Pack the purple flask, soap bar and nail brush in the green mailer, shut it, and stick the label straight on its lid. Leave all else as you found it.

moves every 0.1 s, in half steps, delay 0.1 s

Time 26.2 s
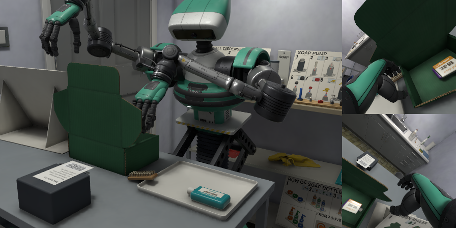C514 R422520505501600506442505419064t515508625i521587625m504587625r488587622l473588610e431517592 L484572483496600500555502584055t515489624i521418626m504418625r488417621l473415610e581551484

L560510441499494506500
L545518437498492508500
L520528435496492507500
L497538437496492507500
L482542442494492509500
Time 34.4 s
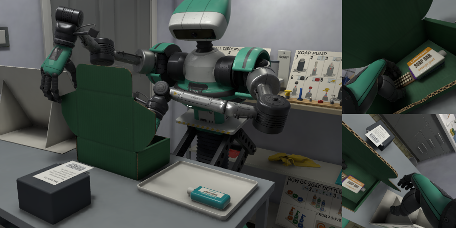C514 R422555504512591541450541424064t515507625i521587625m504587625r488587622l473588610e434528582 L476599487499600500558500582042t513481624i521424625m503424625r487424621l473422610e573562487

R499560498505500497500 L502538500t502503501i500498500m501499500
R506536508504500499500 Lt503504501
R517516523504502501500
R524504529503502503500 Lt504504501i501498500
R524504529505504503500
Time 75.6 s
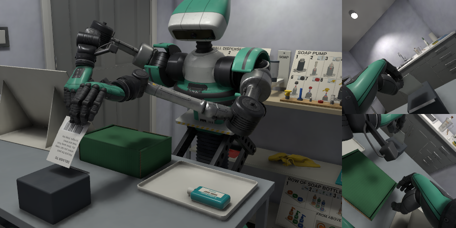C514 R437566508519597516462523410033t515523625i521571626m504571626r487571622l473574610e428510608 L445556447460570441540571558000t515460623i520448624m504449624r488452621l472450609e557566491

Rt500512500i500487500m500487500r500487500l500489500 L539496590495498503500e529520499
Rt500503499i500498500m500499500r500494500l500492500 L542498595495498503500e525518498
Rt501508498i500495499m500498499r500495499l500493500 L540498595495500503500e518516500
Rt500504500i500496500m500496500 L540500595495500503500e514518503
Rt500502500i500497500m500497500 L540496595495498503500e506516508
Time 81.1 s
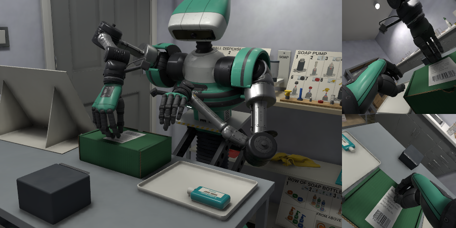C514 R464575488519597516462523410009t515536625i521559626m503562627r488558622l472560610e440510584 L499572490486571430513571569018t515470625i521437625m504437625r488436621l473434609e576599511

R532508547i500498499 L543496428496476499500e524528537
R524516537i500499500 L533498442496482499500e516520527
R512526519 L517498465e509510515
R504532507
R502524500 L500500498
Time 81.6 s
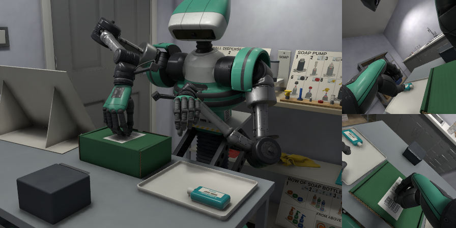C514 R469579495519597516462522410005t515536625i521557625m504557625r488558622l472560610e438508588 L507571478496570428505572569018t515470625i521437625m504437625r488436621l473434609e579603517

R501514502
R501500504r500501500 L500500500500498500500
R501486504i501503501m499504502
R501478502
R503476503i500501500m500501500
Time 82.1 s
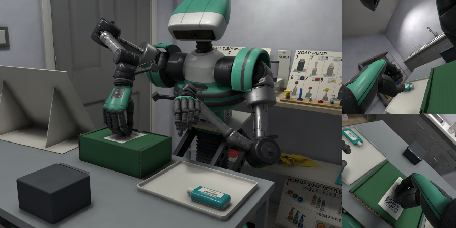C514 R469577496519597516462523410007t515536625i521558626m504558626r488558621l472560610e438508589 L507572478496569428505572569018t515470625i521437625m504437625r488436621l473434609e579603517

R516484520i500499500e502482515
R525496539e500478525
R527508542m500499500
R519518530
R509528513
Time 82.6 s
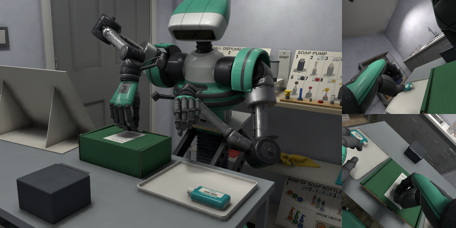C514 R474577503519597516462522410006t515536625i521557626m504558626r488558621l472560610e438504593 L507571478496569428505572569018t515470625i521437625m504437625r488436621l473434609e579604517

R503534505
R502524500
hold
Ri500503501m500504502
Ri500504501
Rm500505502r500501501
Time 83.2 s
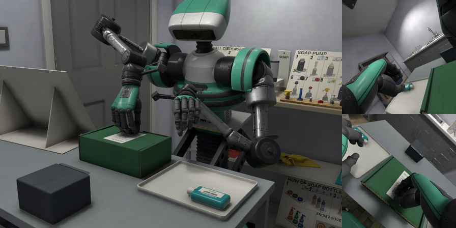C514 R474580503519597515461521410003t515536625i521555624m504555624r488557621l472560610e437505592 L507571478496569428505572569018t515470625i521437625m504437625r488436621l473434609e579604517

Ri500505501m500506502
R501512504t500498500i500508502m500508503r500504501l500502500 Lt500502500i500498500m500498500r500498500l500498500
R501498504t500492499i499514501m500514502r500510501l500507500 Lt500508500i500492500m500492500r500492500l500492500
R501480504t500487500i499519501m500518502r500517501l500511500 L499494498t500513500i500487500m500487500r500489500l500488500e497506514
R500456502t500484500i499523500m500523501r500521500l500511500 L503482486504502501500t500513500i500487500m500487500r500489500l500488500e486510521
R496436507498502501500t500485500i500517499m500520499r500512499l500513500 L510468478508502500500r500491500l500492500e476510523
R484430533497504505500i501506500m500507500r500506499l500511500 L513460472509502498500r500495500e469508517
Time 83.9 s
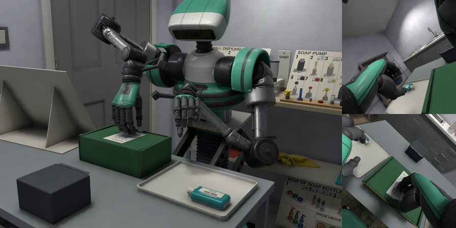C514 R474574504519597516462522410041t515521625i520578625m504577626r488577622l472573610e438503595 L507569476495571430505571571045t515483625i521423625m504423625r487424621l473420610e576605520

R469428560493508511500i501499500m500499500 L514458470508502500500e467498502
R454434583490512514500 L514460470508502500500e470490486
R448440594488512516500i500498500e470502610 L512458470509502498500e472484479
R447442596488512516500e462528610 L511458472509502498500e472478479
R450446593490512516500e463548598 L511464474508502500500e474480479
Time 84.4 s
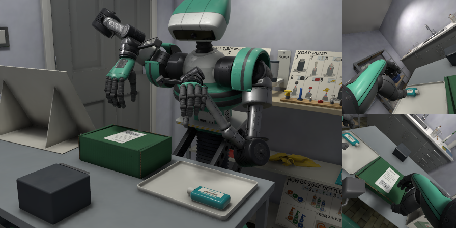C514 R463557521509599506452510413050t515514624i521580625m504580625r488580621l472582610e431501620 L510559469495577436507564576049t515485625i521421625m504421625r487420621l473418610e568602517

R457454580493512513500e472550578 L508478484
R467466560495508511500e482542557 L504492493502500500500
R480480532e490524531
R493492513501502502500
hold
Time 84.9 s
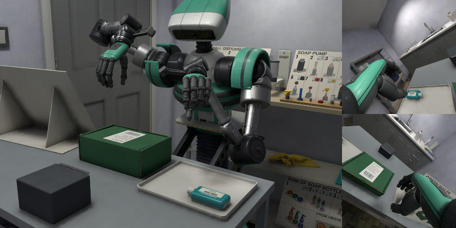C514 R454548536500600499446500416050t515514624i521579625m504580625r488580621l472582610e427509633 L512555466495579439508562578049t515485625i521421625m504421625r487420621l473418610e566601515

hold
R500500500500500500500
hold
hold
hold
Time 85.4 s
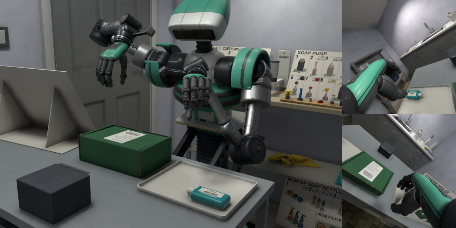C514 R454548536500600500445500416050t515514624i521579625m504580625r488580621l472582610e427509633 L512555466495579439507562578049t515485625i521421625m504421625r487420621l473418610e566601515

hold
hold
R500500500
hold
hold
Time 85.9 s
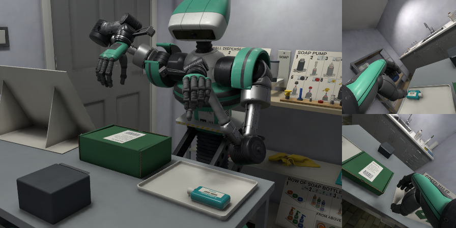C514 R454548536500600500445500416050t515514624i521579625m504580625r488580621l472582610e427509633 L512555466495579439507562578049t515485625i521421625m504421625r487420621l473418610e566601515

hold
hold
hold
hold
hold
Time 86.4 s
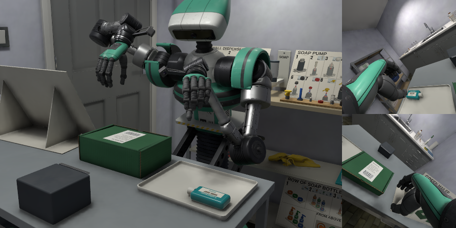C514 R454548536500600500445500416050t515514624i521579625m504580625r488580621l472582610e427509633 L512555466495579439507562578049t515485625i521421625m504421625r487420621l473418610e566601515

done
